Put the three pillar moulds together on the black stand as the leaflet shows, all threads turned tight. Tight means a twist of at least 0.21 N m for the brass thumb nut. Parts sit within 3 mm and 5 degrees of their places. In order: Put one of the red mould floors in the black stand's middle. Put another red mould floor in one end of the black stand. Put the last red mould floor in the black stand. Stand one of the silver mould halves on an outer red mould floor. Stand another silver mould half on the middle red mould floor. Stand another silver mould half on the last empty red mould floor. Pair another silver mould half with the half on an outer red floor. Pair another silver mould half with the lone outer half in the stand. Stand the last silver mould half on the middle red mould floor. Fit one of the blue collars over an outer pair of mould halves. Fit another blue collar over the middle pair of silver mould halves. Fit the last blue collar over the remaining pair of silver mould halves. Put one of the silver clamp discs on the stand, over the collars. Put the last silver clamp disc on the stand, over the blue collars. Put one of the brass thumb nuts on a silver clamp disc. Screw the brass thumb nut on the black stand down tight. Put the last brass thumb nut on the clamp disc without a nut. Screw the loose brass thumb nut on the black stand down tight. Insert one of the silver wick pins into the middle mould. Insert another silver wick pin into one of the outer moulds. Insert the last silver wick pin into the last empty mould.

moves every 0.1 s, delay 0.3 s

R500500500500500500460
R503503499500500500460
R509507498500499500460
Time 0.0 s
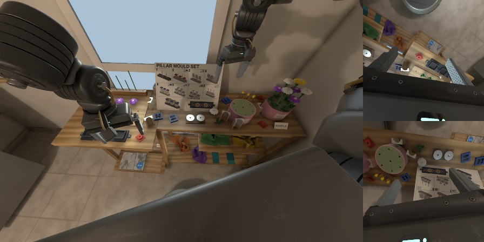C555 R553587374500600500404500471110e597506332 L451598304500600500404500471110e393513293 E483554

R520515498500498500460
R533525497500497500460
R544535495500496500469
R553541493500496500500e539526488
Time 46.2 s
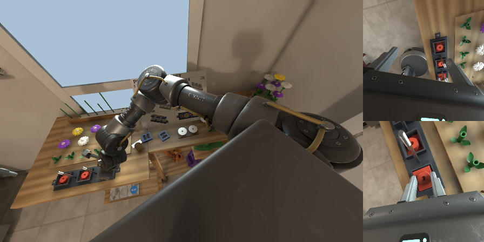C555 R407658291443582498497500600031e480570336 L349619262500600500523500597110e353530205 E466554

hold
hold
R501500499500499500510
R501500499500499500509
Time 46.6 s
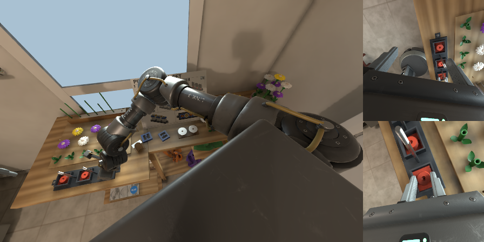C555 R407659290443582498497500600031e481571336 L349620262500600500523500597110e353530205 E466554

hold
R501500500
hold
hold
hold
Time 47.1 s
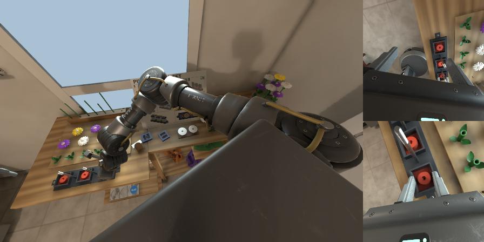C555 R407659291442582498496500600039e481570336 L349620262500600500523500597110e353530205 E466554

hold
R502491499499500499500
R506480501499502499527e500481504
R517465509500506498500
R531457516500510496500
R546464524500515494500
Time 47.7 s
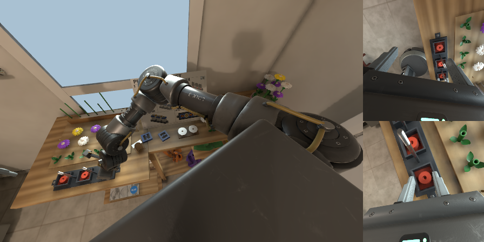C555 R408655291443582498498501600040e481567337 L349620262500600500523500597110e353530205 E466554

R557477530499520493500e513467514
R562489533499522492500e515474513
R565497534498522492500e517480514
R566501534497522492500
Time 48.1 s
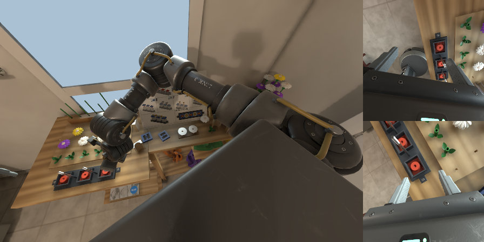C555 R426641300450586509519501598066e486552343 L349620262500600500523500597110e353530205 E466554

R566502533497523492500
R566501533497523492500
R567501532496523493500
R567501532495523494500e543490524
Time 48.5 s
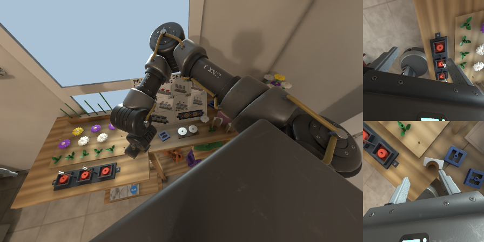C555 R450640313462591518546501589066e493546349 L349620262500600500523500597110e353530205 E466554

R566501531495522494500
R567501531494523494500
R566501530494523494500
R565501529493522495500e579497517
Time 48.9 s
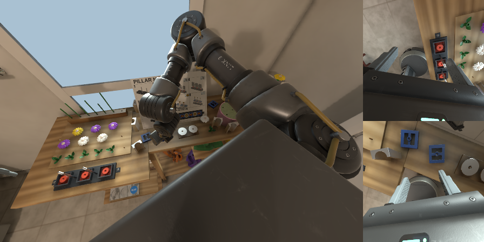C555 R482640328479595522575501566066e513541361 L349620262500600500523500597110e353530205 E466554

R565501529493522496500e589498511
R564500529493522497500e596500502
R564500529493522497500e598502492
R563500527493522498500e596510481
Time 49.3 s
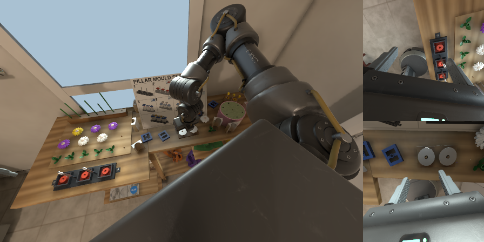C555 R510640341493598517593500537066e548540369 L349620262500600500523500597110e353530205 E466554

R561500527493521499500e590516472
R557500525493520499500
R551500523494518500500
R536500516496513500500
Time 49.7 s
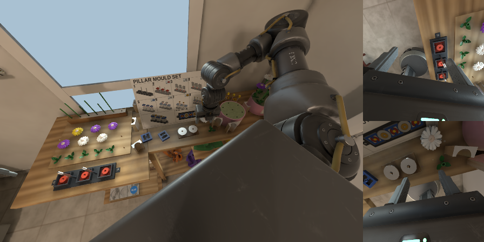C555 R534640352499600508600500509066e580542365 L349619262500600500523500597110e353530205 E466554

R521500510498507499500
R508500505500503499500
hold
hold
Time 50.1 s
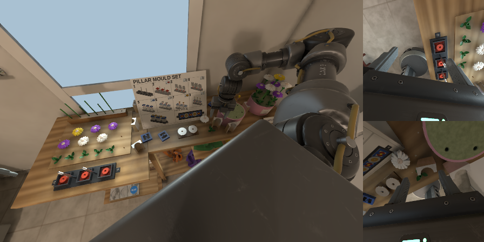C555 R553641361500600500599500485066e608549352 L349620262500600500523500597110e352530205 E466554

R500500500500500500500
hold
hold
hold
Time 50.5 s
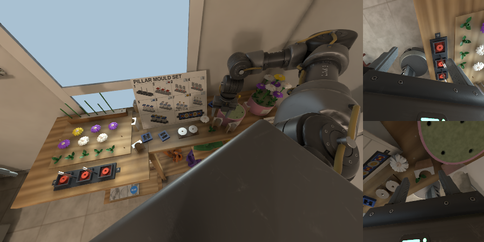C555 R554641362500600500599500484066e609549351 L349620262500600500523500597110e353530205 E466554

hold
R500499499
R500499499
hold
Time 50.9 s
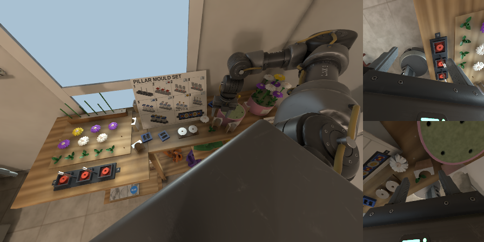C555 R554641362500600500599500484066e609549351 L349620262500600500523500597110e353530205 E466554

hold
R500505501500499500494
R501511502500498500500
R502519501
R501524501
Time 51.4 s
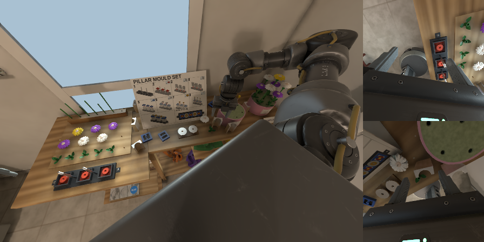C555 R554641362500600500599500485066e609549352 L349620262500600500523500597110e353530205 E466554

R500520500
R500512500500500500476
R500506500
hold
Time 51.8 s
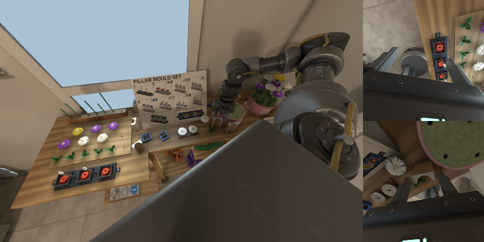C555 R554649362500600500599500486060e607552353 L349620262500600500523500597110e353530205 E466554

R500503500
hold
hold
hold
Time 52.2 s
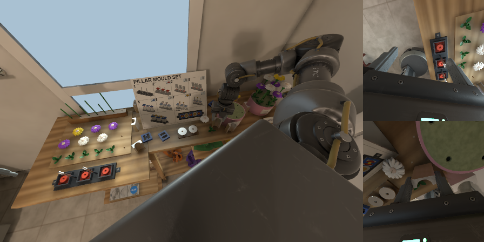C555 R554651362500600500599500486050e607553354 L349620263500600500523500597110e353530206 E466554

R500495500
R499485500
R498469500
R496455498500501500500
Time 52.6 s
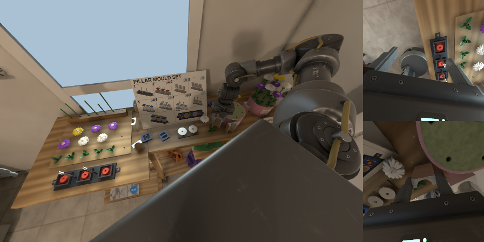C555 R554651362500600500599500486050e607553353 L349620262500600500523500597110e353530205 E466554

R487448495500503500500
R476448493500505500500e483474508
R460450490500508500500e467457515
R447453487499511499500e450447519
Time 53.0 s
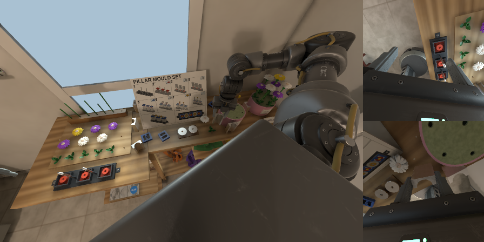C555 R553636361500600500599500485050e608547351 L349620262500600500523500597110e353530205 E466554

R441464484499513499500e441455519
R438477482500514500500e436466517
R439489482500513500500e433476515
R442497484499512500500e435485512
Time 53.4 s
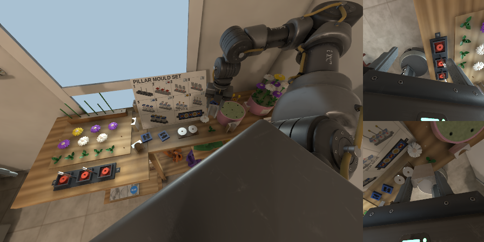C555 R535616357500600500596500472050e589528358 L349619262500600500523500597110e353530205 E466554

R453500487499510501500e449493507
R465500490500508501500e462495503
R481500494500505501500e479496500
R492499497e491499500
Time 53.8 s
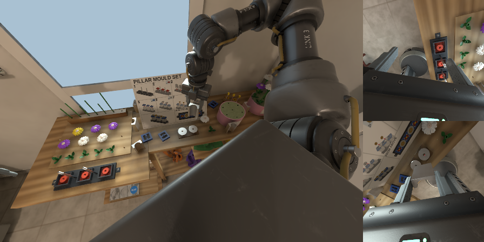C555 R510612350501600500589499454050e562521363 L349620262500600500523500597110e353530205 E466554

hold
hold
hold
hold
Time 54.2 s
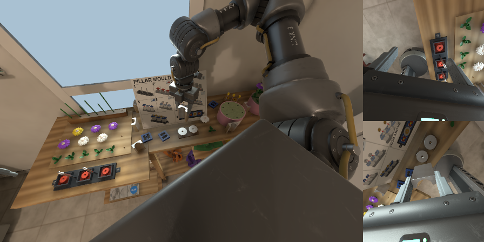C555 R502612347500600500586500449050e557520364 L349620262500600500523500597110e353530205 E466554

hold
B500500506
B500500517
B500500529
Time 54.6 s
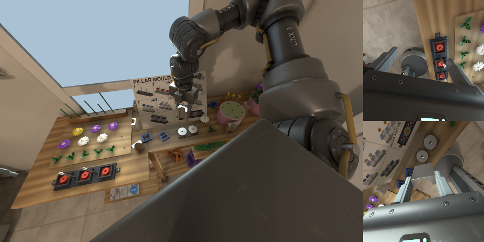C555 R502612347500600500586500449050e557520364 L349620262500600500523500597110e353530205 E466554

R498499499 L499501498 B500500540
L498501497 B500500550
R498499499 B500500559
B500500566
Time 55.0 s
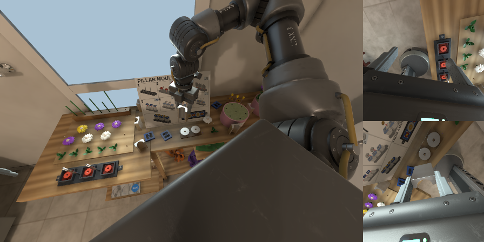C555 R502612347500600499586500449050e554520364 L349620262499600500523500597110e353530202 E466554

R500500499 B500500570
R500500499 L500499499 B500500574
B500500578
L500500499 B500500577
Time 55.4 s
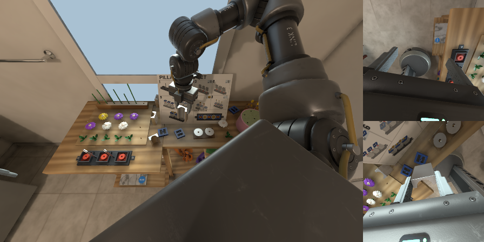C555 R502612347500600499586500449050e557520364 L349620262500600500523500597110e353530205 E466554

B500500575
B500500571
B500500564
B500500558
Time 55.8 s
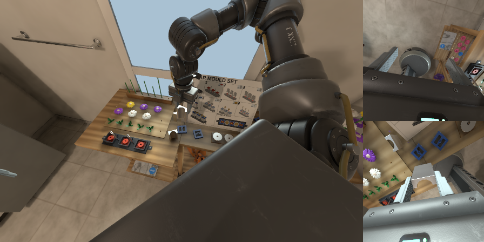C555 R502612347500600499586500449050e552520365 L349620262500600500523500597110e354530200 E466554

B500500550
B500500540
R501499500 L501500501 B500500528
B500500516
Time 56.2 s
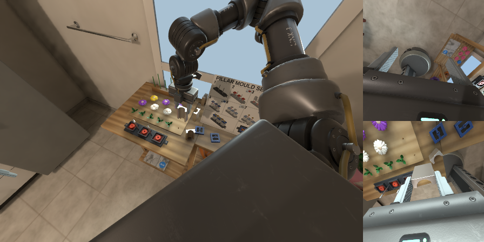C555 R502612347500600500586500449050e556520364 L349620262500600500523500597110e353530204 E466554

R503500501 L502499502
hold
hold
hold
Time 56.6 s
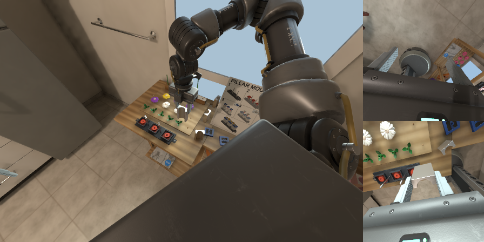C555 R502612347500600500586500449050e557520364 L350620262500600500523500597110e353530205 E466554

hold
R495504499
R490511498
R481522498
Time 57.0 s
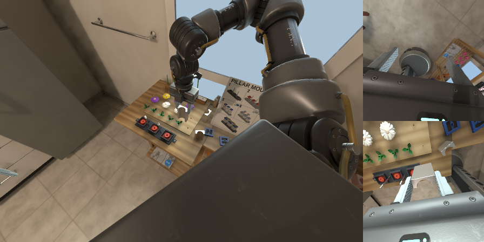C555 R502612347500600500586500449050e557520364 L349620262500600500523500597110e353530205 E466554

R472532497
R465540496
R463544495
R470541496501501500500e460530500
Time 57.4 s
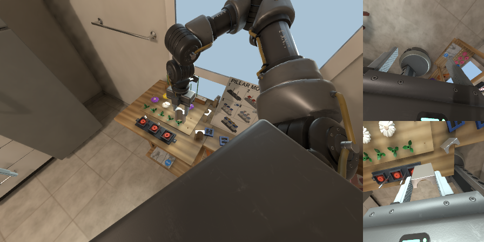C555 R498617347500600499586500449050e550524365 L349620262500600500523500597110e353530205 E466554

R479536497e471524499
R489525498
R496515499
R499506500
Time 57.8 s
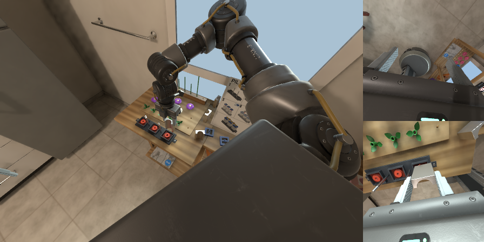C555 R483637345501600500586499449050e530540366 L350620262500600500523500597110e353530205 E466554

hold
hold
hold
R501501500
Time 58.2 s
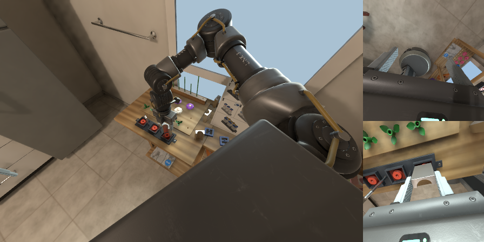C555 R480643344500600500586500448050e527543366 L349620262500600500523500597110e353530205 E466554

R501503500
R501504500
R500504500
R500504500
R500504499
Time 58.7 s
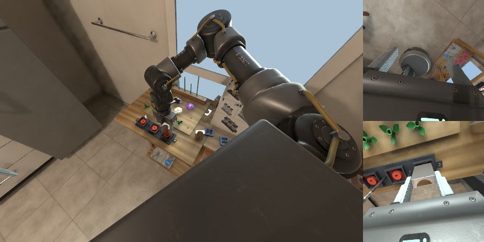C555 R480644344500600500586500448050e527543366 L349620262500600500523500597110e353530205 E466554

R500504499
R500504500
R500504500
R500503500
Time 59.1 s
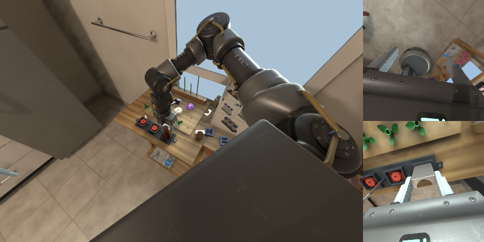C555 R480646344500600500586500449050e527545367 L349620262500600500523500597110e353530205 E466554

hold
hold
R500499500
hold
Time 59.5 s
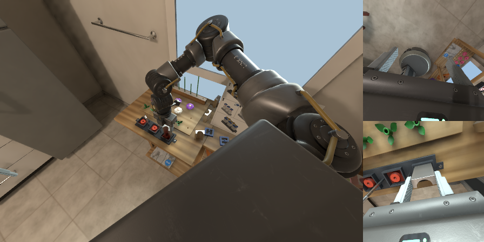C555 R480648344500600500586500449050e527546367 L349620262500600500523500597110e353530205 E466554

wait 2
R500500500500500500510
R500501500500500500505
R500501500
hold
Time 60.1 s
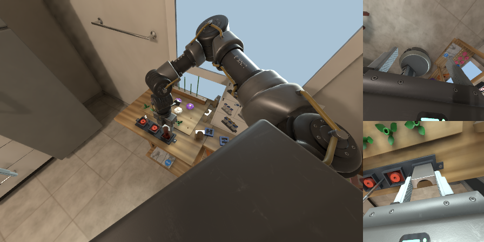C555 R480648344500600500586500448050e527546367 L349620262500600500523500597110e353530205 E466554

hold
hold
R501490500
R502480500500500500511
R509474499499497501500
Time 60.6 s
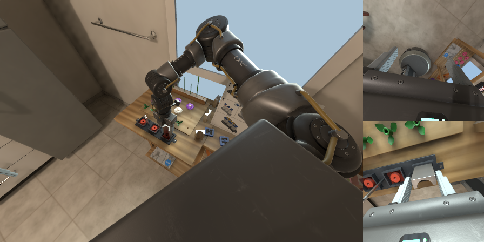C555 R480648344500600500586500448055e527546367 L350620262500600500523500597110e353530205 E466554

R521476497498493501500
R539485495496487502500
R556495493494482502500
R566500492492479502500e571502503
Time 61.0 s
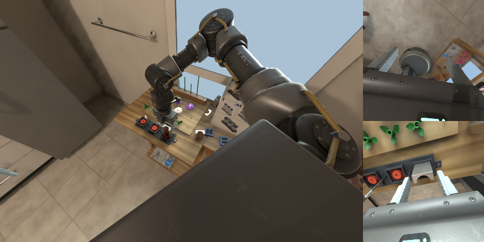C555 R482641344500600500587500450065e530541367 L350620262500600500523500597110e353530205 E466554

R569500491492478502500e575503497
R560501491493480502500e564505492
R545503493495485501500
R527507496497491500500
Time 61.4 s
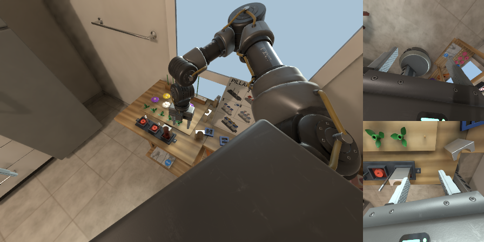C555 R508637341498599490597500477066e563540368 L349620262500600500523500597110e353530205 E466554

R512511498498496499500
R503508500
R500503501
hold
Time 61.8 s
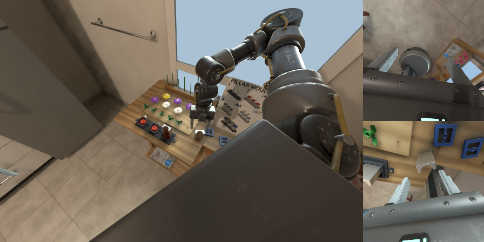C555 R524638339498599483600501495066e577542366 L349620262500600500523500597110e352530205 E466554

hold
hold
hold
R501505501
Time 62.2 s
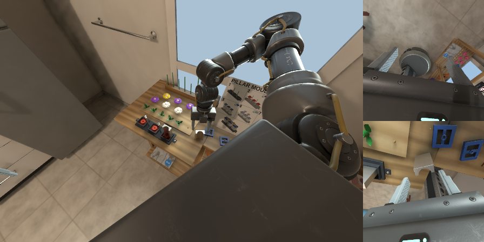C555 R525641339499598482600500496066e577544366 L349620262500600500523500597110e353530205 E466554

R503511501500501500500
R502519501e500518501
R501524500e500523502
R501520500e500520501
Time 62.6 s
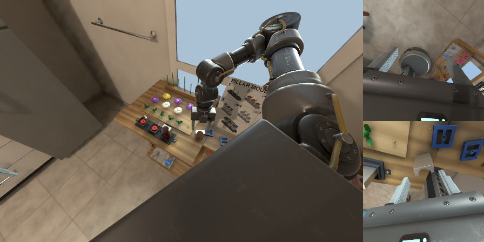C555 R525642339500598482600500496066e577545366 L350620262500600500523500597110e353530205 E466554

R500513501501500500470
R500507500
R499503499
hold
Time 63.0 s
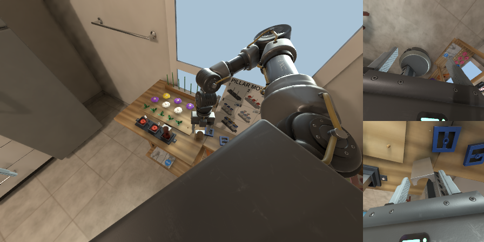C555 R526651339499598482600500495066e577553367 L349620262500600500523500597110e353530205 E466554

R500500500
hold
hold
hold
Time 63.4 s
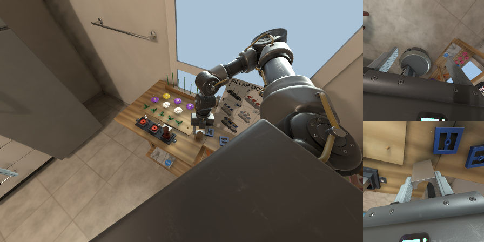C555 R526652339500599483600500496050e576554367 L349620262500600500523500597110e353530205 E466554

hold
hold
hold
R501500500
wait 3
R499493501500501500500
R496482501
R485467504500503500500
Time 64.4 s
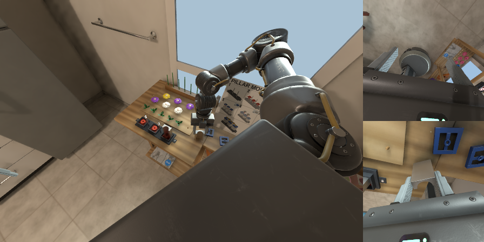C555 R526652339499599483600500496050e577554367 L349620262500600500523500597110e353530205 E466554

R472455507500506500500
R456449511500509500500e472463503
R445448514500511500500e459461501
R439449516500513500500e456464499
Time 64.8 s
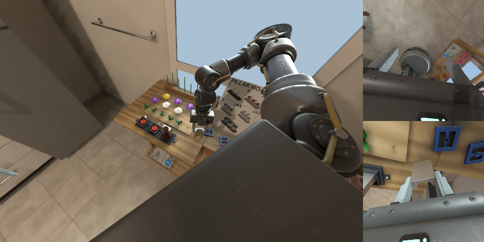C555 R521642341499599483600500492050e574546367 L349620262500600500523500597110e352530205 E466554

R437451517500514500500e454468496
R437460517500514500500e451475495
R438473516500513501500e449485494
R440492516500513501500e450498495
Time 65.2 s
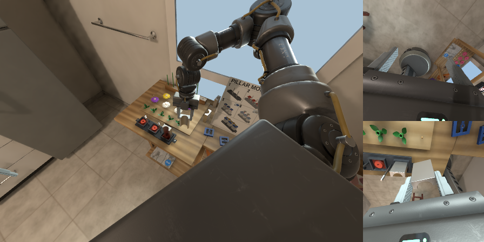C555 R498620347496599484597500474050e556530367 L350620262500600500523500597110e353530205 E466554

R445511515500512500500e451508495
R458527512500509500500
R472539508501506501500
R487547505501503501500
